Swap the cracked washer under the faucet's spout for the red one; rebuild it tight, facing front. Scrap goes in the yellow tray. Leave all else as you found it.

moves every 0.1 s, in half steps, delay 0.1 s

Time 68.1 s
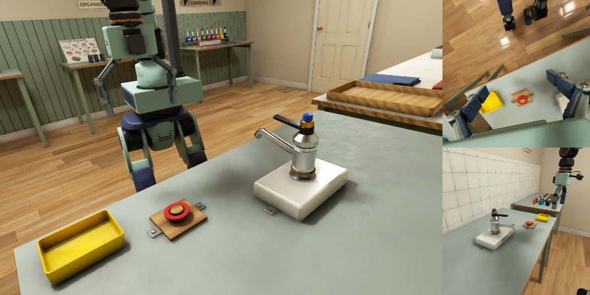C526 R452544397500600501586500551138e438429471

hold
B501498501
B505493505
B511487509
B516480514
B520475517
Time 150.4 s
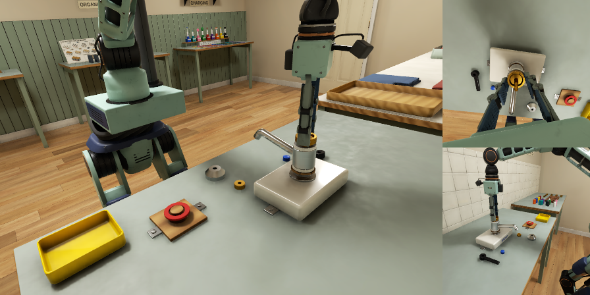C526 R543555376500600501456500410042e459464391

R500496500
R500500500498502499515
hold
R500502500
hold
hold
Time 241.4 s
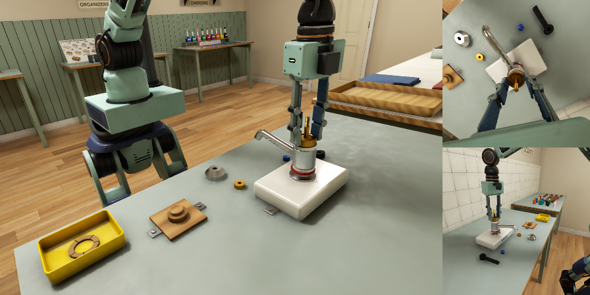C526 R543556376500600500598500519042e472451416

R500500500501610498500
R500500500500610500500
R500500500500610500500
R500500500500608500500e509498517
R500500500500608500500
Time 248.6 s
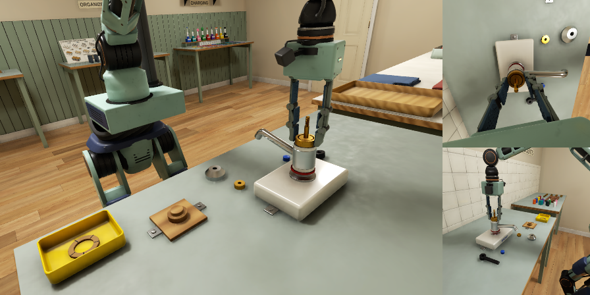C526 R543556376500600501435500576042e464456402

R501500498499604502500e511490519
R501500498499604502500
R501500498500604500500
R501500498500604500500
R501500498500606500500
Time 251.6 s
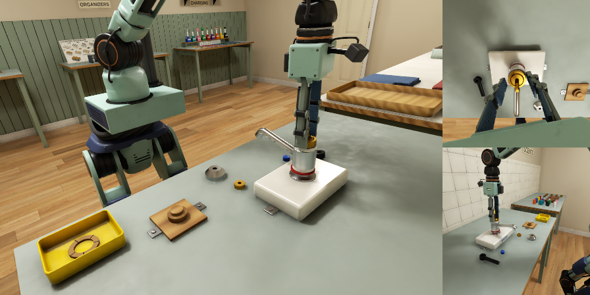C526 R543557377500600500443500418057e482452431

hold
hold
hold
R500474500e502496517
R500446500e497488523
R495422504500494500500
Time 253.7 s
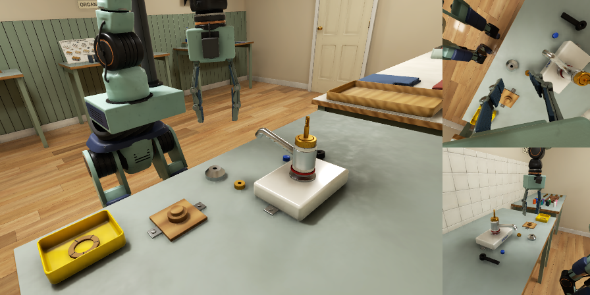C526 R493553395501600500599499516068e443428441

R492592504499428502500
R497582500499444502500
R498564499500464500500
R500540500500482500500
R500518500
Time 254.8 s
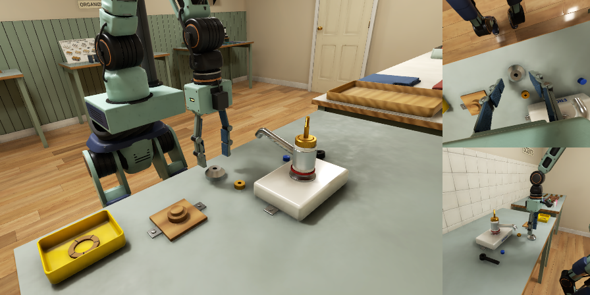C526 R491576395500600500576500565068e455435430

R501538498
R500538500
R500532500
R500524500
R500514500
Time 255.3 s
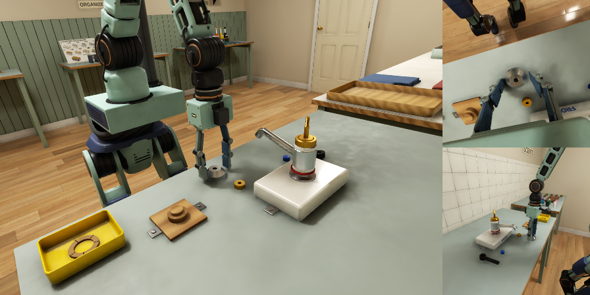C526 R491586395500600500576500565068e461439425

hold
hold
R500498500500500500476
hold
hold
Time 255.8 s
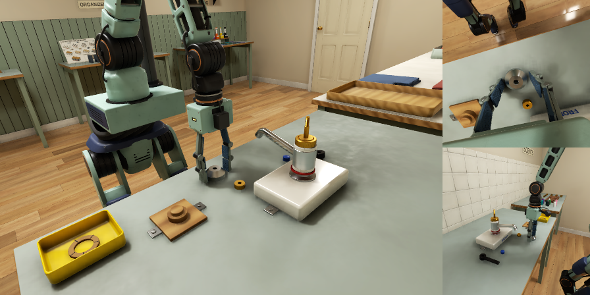C526 R491587396500600500576500565064e461439424

hold
hold
hold
hold
hold
R500476500
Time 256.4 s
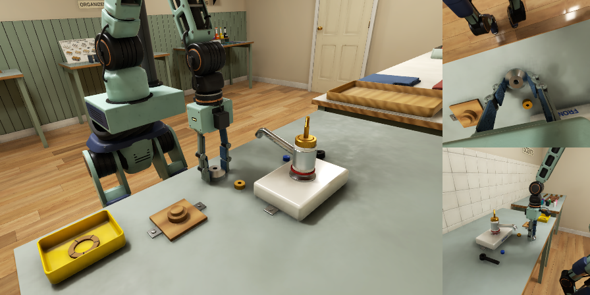C526 R491587396500600500576500565053e461439424

R500448500
R499422502
R500406500
R503400500
R507398498
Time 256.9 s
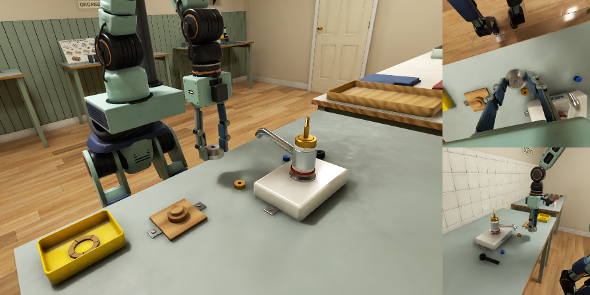C526 R491566395500600500576500565053e447430436

R515400494
R529404489
R546416483
R562428475
R579444470
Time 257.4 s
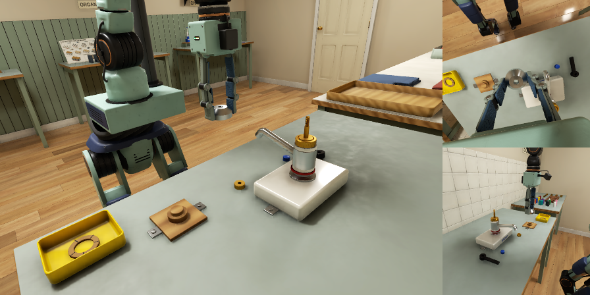C526 R501541391500600500576500564053e442428441

R588464467
R592480465
R594492463
R596498463
R596500463
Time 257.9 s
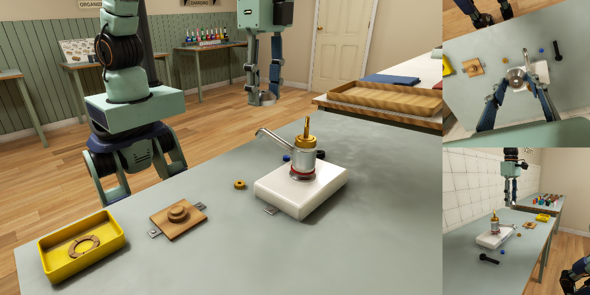C526 R527535382499600500576501565053e460437431

R586502467
R572504472
R546514483
R520524493
R504518498
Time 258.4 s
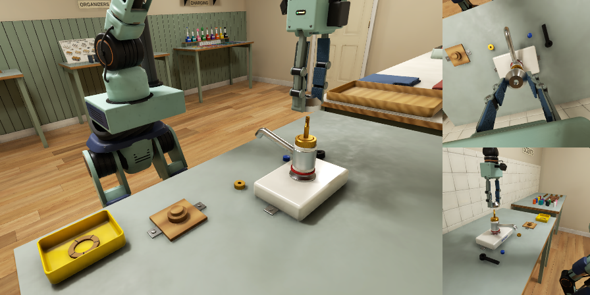C526 R543538376499600500576500564053e472447424

hold
hold
hold
R500510500
R500522503
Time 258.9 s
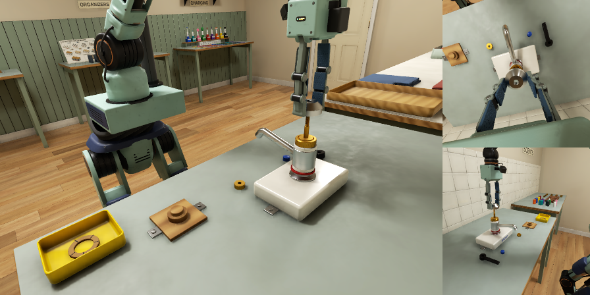C526 R543540376500600500576500564053e472447424

R500534503
R500538500
R500548500
R501556498
R501548498
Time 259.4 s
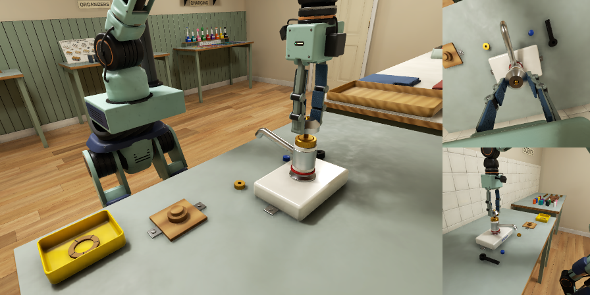C526 R543552376500600500576500564053e475450422

R500534500
R499514502
R499504502
hold
R500500500
R500500500500500500515
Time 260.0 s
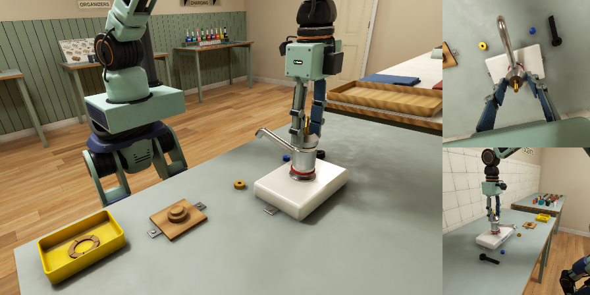C526 R543556376500600500576500564053e476451421

hold
hold
hold
hold
hold
R500476500
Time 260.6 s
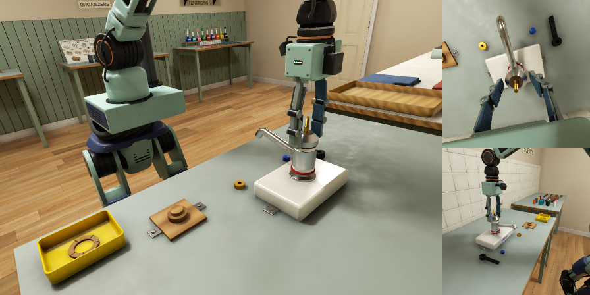C526 R543557376500600500576500564068e476451421

R500448500
R502424504
R509416515498498499476
R522434540498496496500
R537464564495494494500
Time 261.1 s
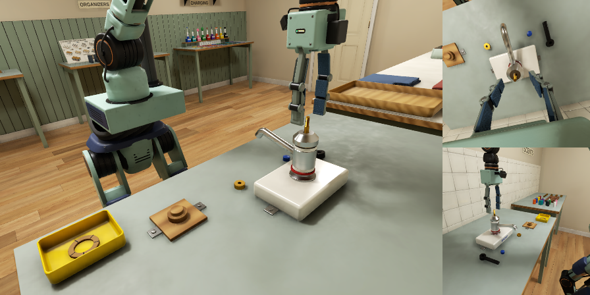C526 R544539378501600499576500565065e472445426

R549488581492494494500
R554500587490494493500
R551514585492492491500
R549528581493494492500
R545550573495494494500
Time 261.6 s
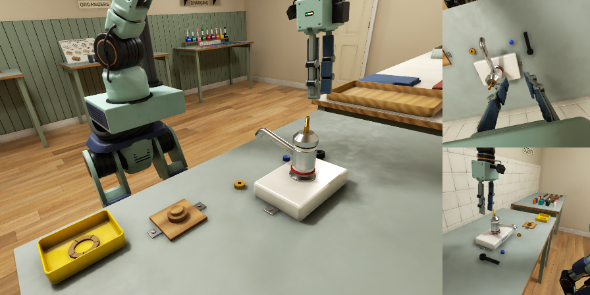C526 R557539400508599492572500570044e474443437

R538570562494494495500
R527584544495496496500
R516592528498498496500
R509598512
R503592502
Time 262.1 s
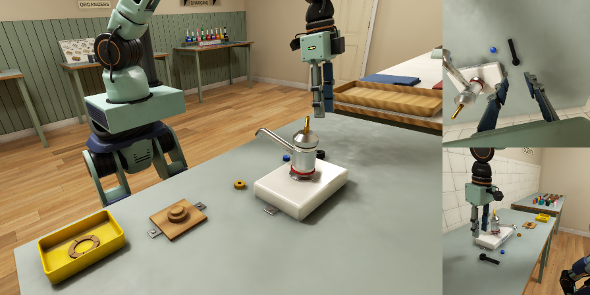C526 R565560413512599488569500572044e483449441

R500574500
R500552500
R500524500
R498508499
hold
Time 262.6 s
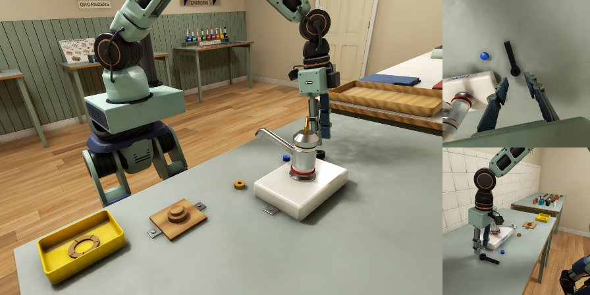C526 R566575413513599488569500572044e488454440

R500500500
R502502501
R500516500
R500532500
R500540500
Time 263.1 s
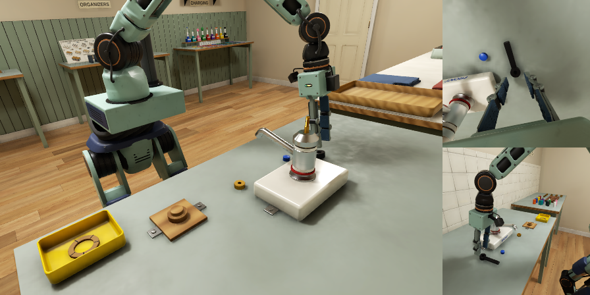C526 R565579413513599488569500572044e489456439

R500538500
R499532502
R500524500
R500514500
hold
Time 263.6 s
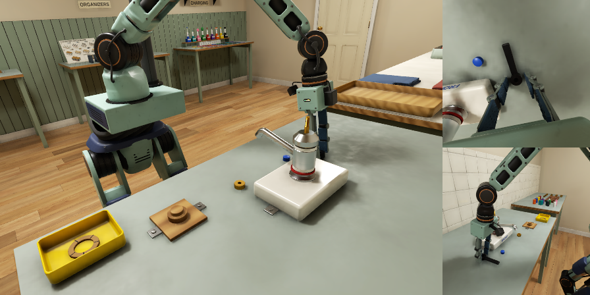C526 R565587413512599488569500572044e492460439

hold
R502500501500500500476
hold
R500500500
hold
hold
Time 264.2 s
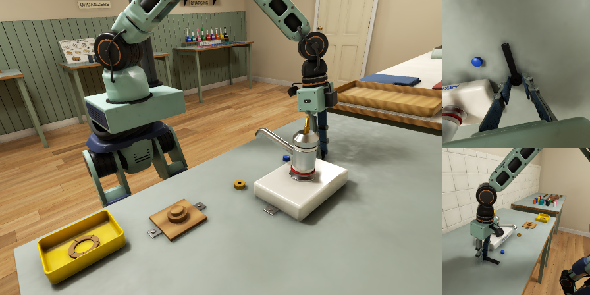C526 R565587413513599488569500572029e492460439

hold
hold
hold
R500474500
R500448500
R499422502
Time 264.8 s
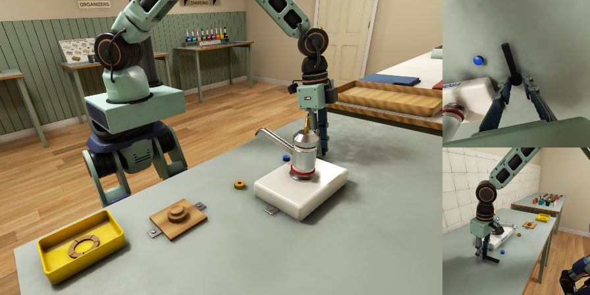C526 R565581413513598488569500572029e490457439

R500408500
R497400498
R495398494
R489402484500500503500
R484406472502498504500
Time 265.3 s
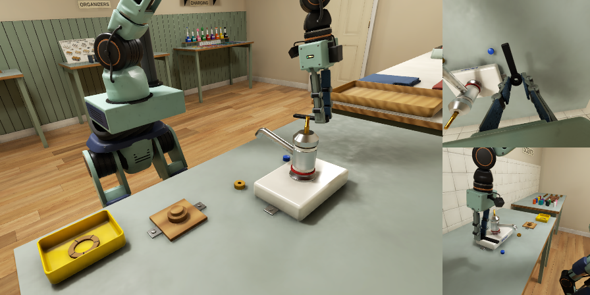C526 R564554412512599488569500573029e479446441

R474416455504496505500
R465430443505496506500
R458446430507496508500
R454464422508494509500
R451482417508494509500
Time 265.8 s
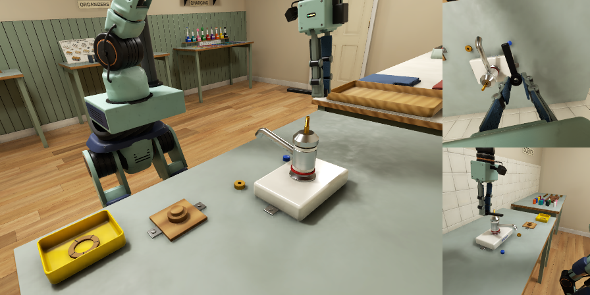C526 R554536395507600494566500576029e472443433

R449494415505494509500
R454498422505494509500
R462504435505496506500
R474518458502498504500
R489526481500498503500
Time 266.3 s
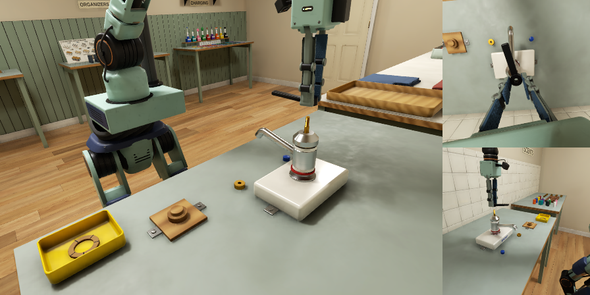C526 R543537376501600500562499578029e471446423

R498518496
R500508500
hold
hold
R503510500
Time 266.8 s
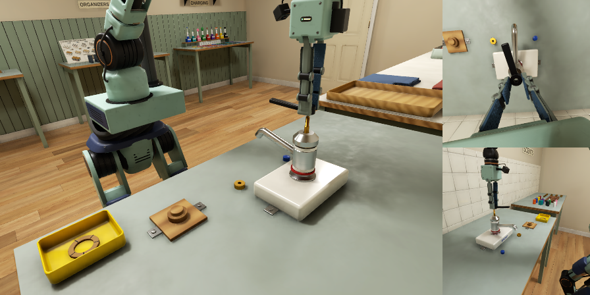C526 R543539376500600500562500579029e471447423

R503522500
R501534498
R501538498
R500538500
R500532500
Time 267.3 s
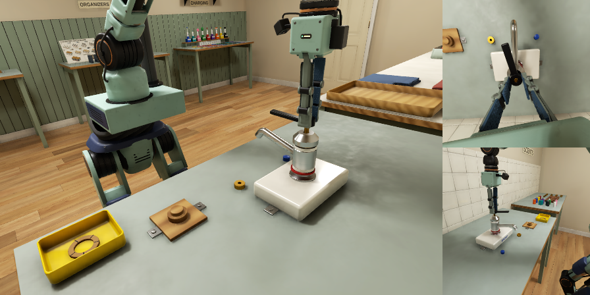C526 R543548376499600500562500579029e473449421

R500518500
hold
hold
R500502500500500500515
hold
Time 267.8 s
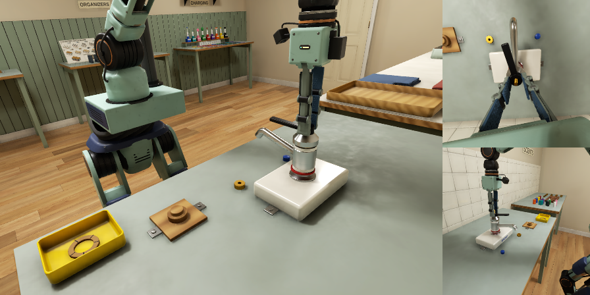C526 R543550376500600500562500579030e474449421

hold
hold
R500498500
hold
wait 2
R500474500
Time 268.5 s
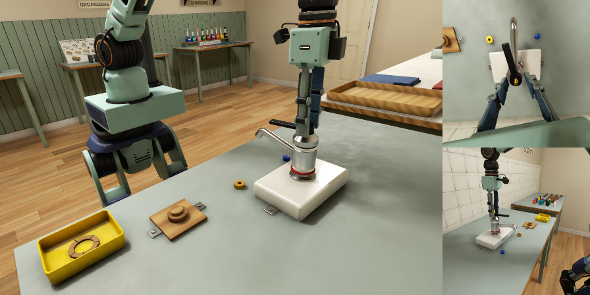C526 R543550376500600500562500579044e474449421

R497444500
R486426502500502500500
R471428505500506500495
R439454511500510500500
R411484515502514501500
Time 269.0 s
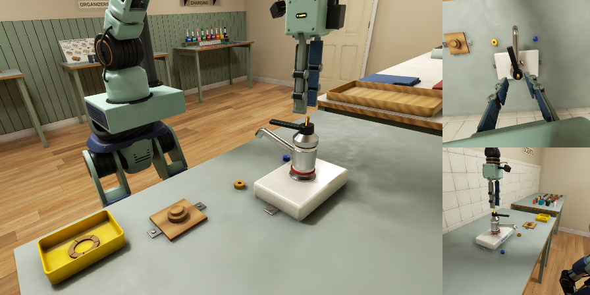C526 R538535376500600499564500577039e465441426

R397510516502516501500
R401530514500516500500
R415554513500514500500
R429574511502512501500
R451592508502508501500
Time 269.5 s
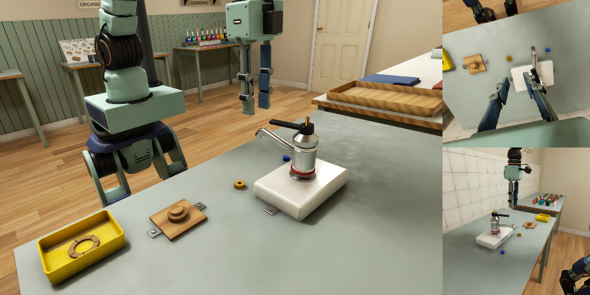C526 R512543381501600500574500567039e452433432

R472600504
R486606502500502503500
R496600499
R500580500
R500554500
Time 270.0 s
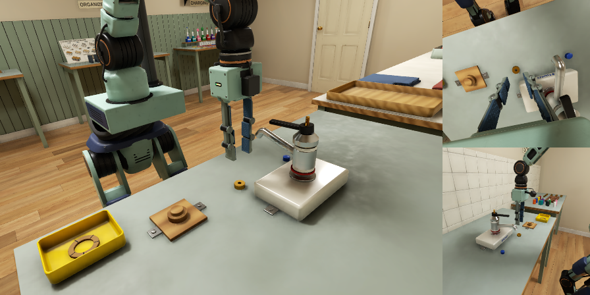C526 R506570381499600501576500565039e460440424

R500528500498500499500
hold
hold
hold
R500516500
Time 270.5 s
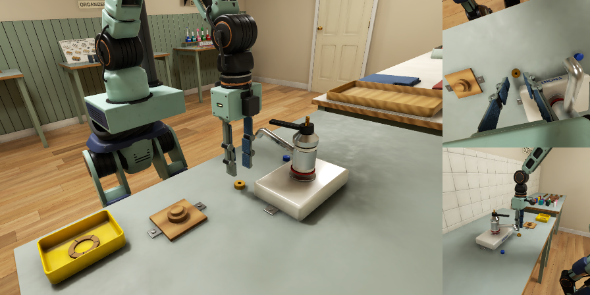C526 R506575381500600500576500565039e462441422

R500534500
R500542500
R500538500
R500530500
R500524500
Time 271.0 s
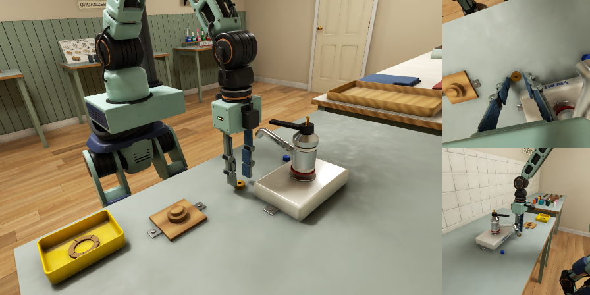C526 R506584381500600500576500565039e466445418

R500514500
hold
hold
R500500500500500500476
hold
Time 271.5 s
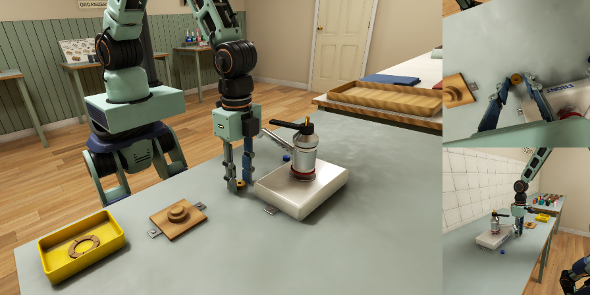C526 R506587381500600500576500565039e467446418

hold
hold
hold
hold
hold
